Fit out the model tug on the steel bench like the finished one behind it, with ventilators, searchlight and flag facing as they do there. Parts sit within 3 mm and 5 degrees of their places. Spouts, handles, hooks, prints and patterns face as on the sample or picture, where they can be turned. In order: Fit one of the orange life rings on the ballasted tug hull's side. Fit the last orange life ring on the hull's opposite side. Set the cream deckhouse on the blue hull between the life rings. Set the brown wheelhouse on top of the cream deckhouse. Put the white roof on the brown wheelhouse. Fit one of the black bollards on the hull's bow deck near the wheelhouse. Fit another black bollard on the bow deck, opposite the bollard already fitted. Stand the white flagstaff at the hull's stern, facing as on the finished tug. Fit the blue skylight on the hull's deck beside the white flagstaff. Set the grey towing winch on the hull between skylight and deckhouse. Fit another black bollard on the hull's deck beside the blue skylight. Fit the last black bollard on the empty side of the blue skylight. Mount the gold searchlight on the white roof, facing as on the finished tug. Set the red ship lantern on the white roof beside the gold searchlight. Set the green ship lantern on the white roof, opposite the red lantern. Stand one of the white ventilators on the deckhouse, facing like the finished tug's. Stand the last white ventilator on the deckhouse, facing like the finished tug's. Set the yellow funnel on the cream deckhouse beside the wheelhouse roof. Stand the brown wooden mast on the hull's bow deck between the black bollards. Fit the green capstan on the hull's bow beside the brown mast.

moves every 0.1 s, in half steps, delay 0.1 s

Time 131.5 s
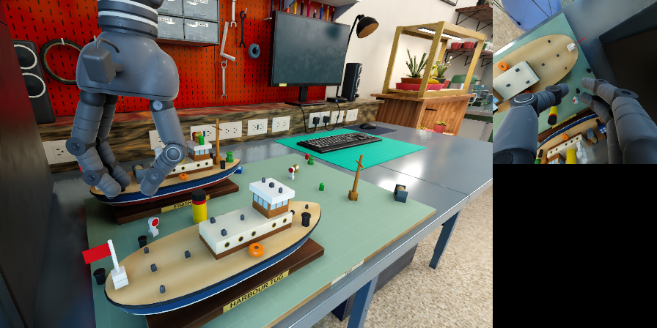C521 R463532329490599495400490499019t500478677i515520678m485520678e566412367

R562470612502504497500e585488508
R560474618502506497500e576490504
R557476621502506494500e567492502
R552476622502506494500e551492499
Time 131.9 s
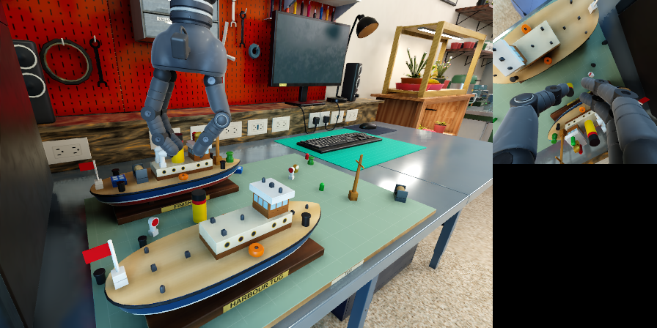C521 R476526353491600495400491502019t500478677i515520678m485520678e585408368

R548476624504506495500e540492498
R543474627505506494500
R535474627505506494500
R529476629504506495500e497496498
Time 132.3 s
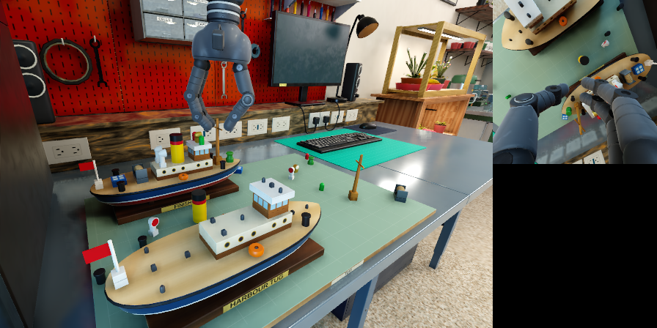C521 R486522380495600497400495506019t500478677i515520678m485520678e594406368

R524478628504506495500e484496498
R519482629504506495500e467500500
R513492629505506494500e455510503
R507518617505506497500e450524509
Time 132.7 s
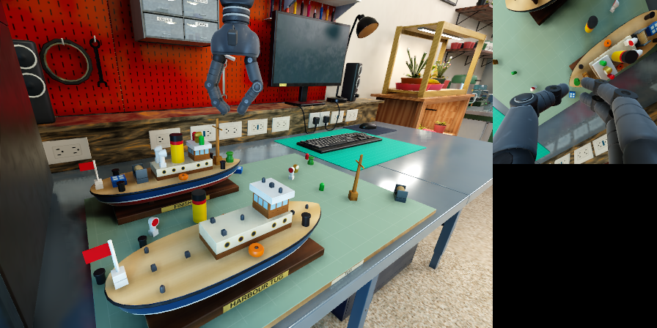C521 R491518408498600497401498510019t500478677i515520678m485520678e593405367

R506546599505504497500
R507580579
R503604564504502498500
R501620541e464580523
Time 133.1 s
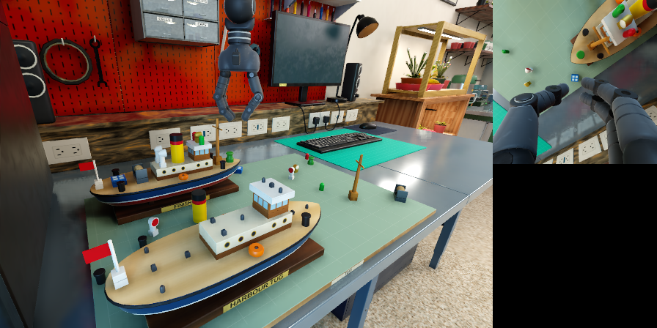C521 R494530428500600499401500512019t500478677i515520678m485520678e584412370

R500618523e472576519
R499600507e480564515
R498580499
R495552496
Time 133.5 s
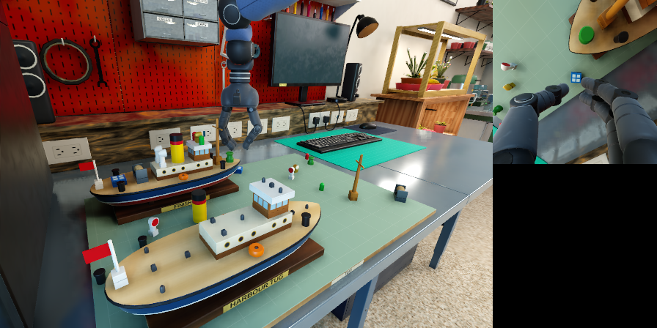C521 R494552434500600499401500513019t500478677i515520678m485520678e579426373

R497536495
R497522495
R498514496e495532506
hold
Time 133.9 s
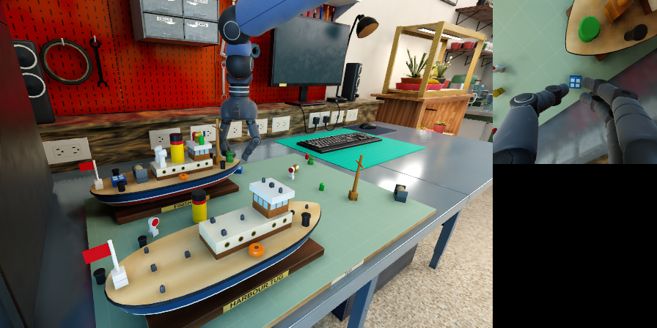C521 R494560434500600500401500513019t500478677i515520678m485520678e578431375

hold
hold
hold
R500498497
R500498497
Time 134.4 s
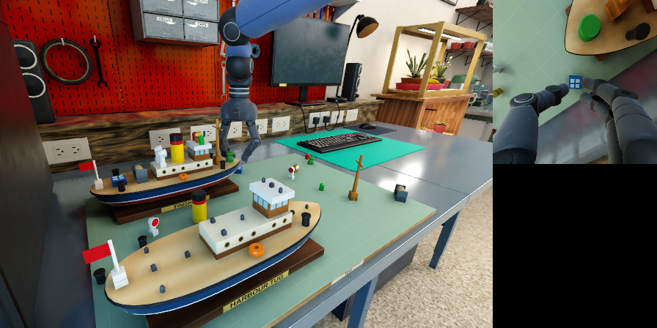C521 R494560434500600500401500513019t500478677i515520678m485520678e579433375

hold
hold
R500502497t500492500i500508500m500508500
R500508497
R500522497m500507500
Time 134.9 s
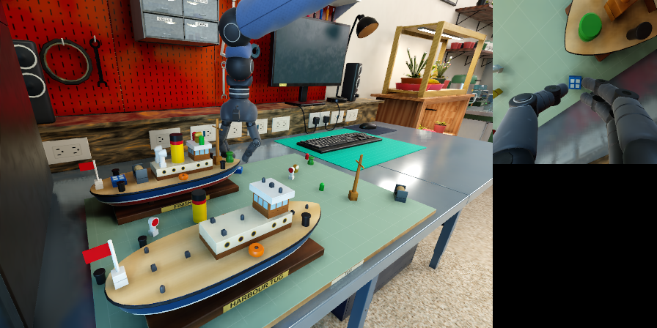C521 R494561434500600500401500513026t500474677i515524678m485523678e579434375

R498532496
R498534496500498500500
R500528497
R500516497
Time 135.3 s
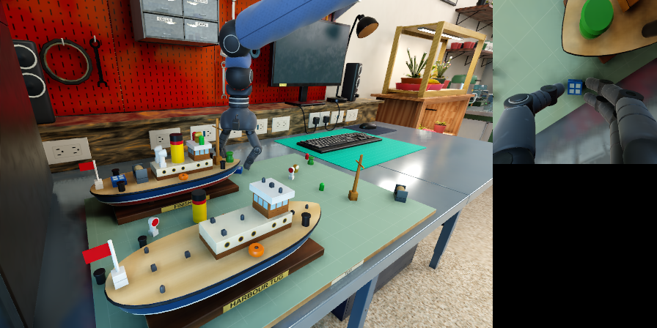C521 R494568434500600500401500512035t500470677i515528678m485528678e578438376

R500506497
R500500497
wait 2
Rt500506500i500494500m500494500
hold
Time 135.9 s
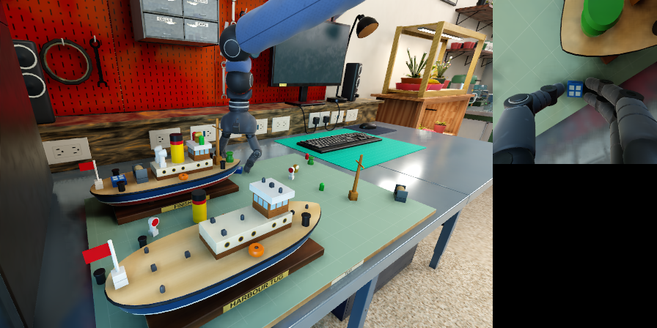C521 R494570434500600500401500512035t500470677i515528678m485528678e578440376

hold
Rt500506500i500494500m500494500
Rt500501500i500499500m500493500
Rm500493499
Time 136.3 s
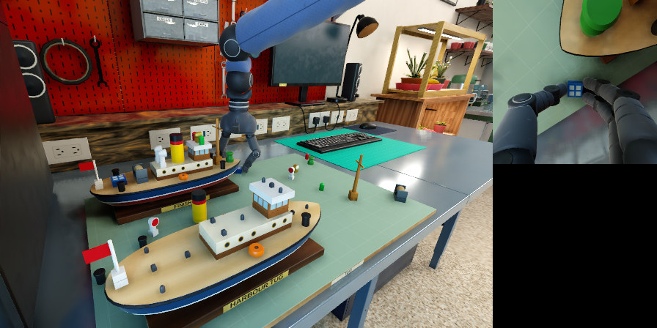C521 R494570434500600500401500512026t500476677i515523679m485525679e578439376

Rt500504498i500496498m500496498
Rt500510497i500492498m500494498
R501500496t500514495i500489497m500492497
Rt500514495m500491497
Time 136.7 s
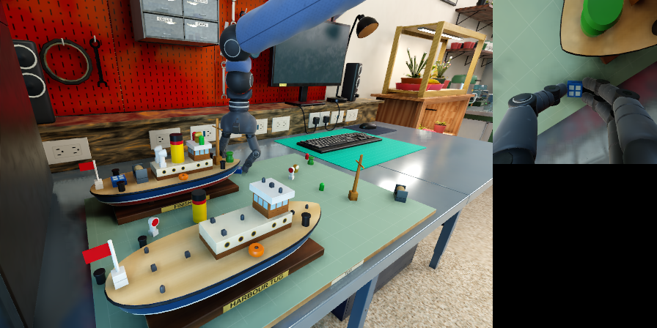C521 R494570434500600500401500512024t500476677i515522678m485523678e578440376

Rm500490497
hold
hold
R500492497
R500480497
